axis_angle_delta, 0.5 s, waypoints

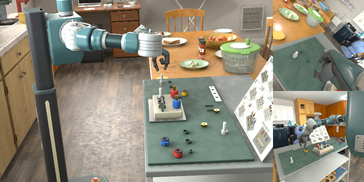R 498 -66 937, 1 0 -100, 100 0 1, 14, tips 15 27 124, 15 67 126, 7 43 74, -10 41 66, -21 39 59. Base. Camera -216 -1800 1548, 29 88 -36, 94 -33 -5

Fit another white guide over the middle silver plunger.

position: 4.3 9.7 -3.2; rotation: -0.36 0.93 -0.10 0.3; gripper: 1.4; thumb: 0.1 0.0 0.0; index: 0.0 0.0 0.0; middle: 0.0 0.1 0.0; ring: 0.0 0.0 0.0; little: 0.1 0.0 0.0
base: 0.0 0.0 0.0
